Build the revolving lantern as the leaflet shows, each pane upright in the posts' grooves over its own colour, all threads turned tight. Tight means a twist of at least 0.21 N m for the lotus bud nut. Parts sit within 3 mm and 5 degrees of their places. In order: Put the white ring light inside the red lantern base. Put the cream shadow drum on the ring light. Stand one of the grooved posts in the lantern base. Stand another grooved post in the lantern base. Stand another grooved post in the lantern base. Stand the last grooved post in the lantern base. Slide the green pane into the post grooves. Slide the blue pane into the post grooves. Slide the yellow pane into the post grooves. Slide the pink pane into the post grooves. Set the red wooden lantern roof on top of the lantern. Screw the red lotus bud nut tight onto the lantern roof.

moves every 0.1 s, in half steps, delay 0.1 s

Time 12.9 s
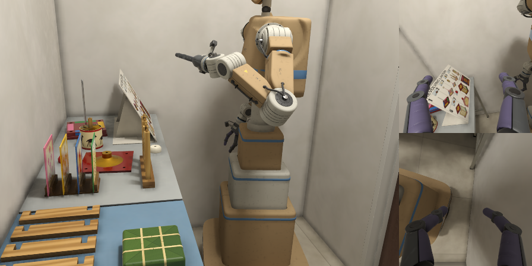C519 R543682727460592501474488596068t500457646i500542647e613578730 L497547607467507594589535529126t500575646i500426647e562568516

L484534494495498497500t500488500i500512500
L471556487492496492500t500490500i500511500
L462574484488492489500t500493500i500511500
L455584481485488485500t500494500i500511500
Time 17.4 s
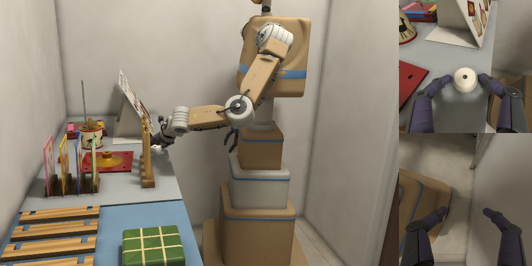C519 R543682727460592501474488596068t500457646i500542647e613578730 L457635598461562569587500549052t500535646i500466646e536578538

Lt500495500i500505500
Lt500495500i500505500
Lt500499500i500501500
Lt500496499i500507499
Lt500492498i500513497
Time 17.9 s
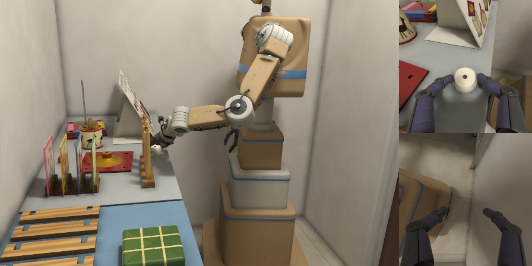C519 R543682727460592501474488596068t500457646i500542647e613578730 L457635598461562569587500549043t500530646i500469647e536578538

L502496499t500489497i500517495
L502482499
L502464499500498500500t500488497i500516496
L501440502
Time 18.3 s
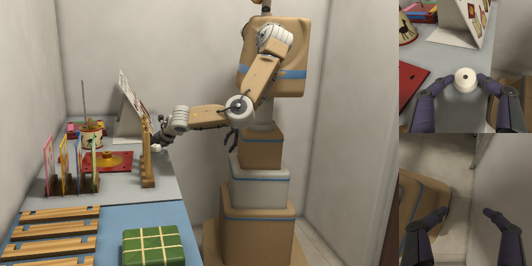C519 R543682727460592501474488596068t500457646i500542647e613578730 L457633598461562568587500549041t500529646i500472646e536578537

L499420502500496500500
L494402500500494500500
L489396499500492500500
L482394497500492500500
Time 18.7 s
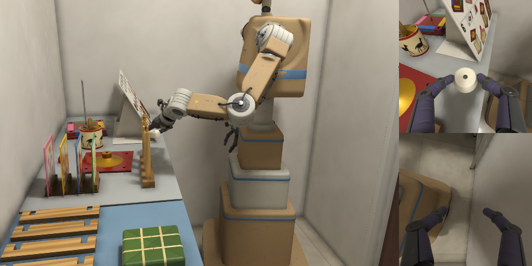C519 R543682727460592501474488596068t500457646i500542647e613578730 L456616598458562567585500553040t500529646i500472646e536576534

L474394497502492499500
L467400495502490499500
L461402494500490500500
L452404493500490500500e446438494
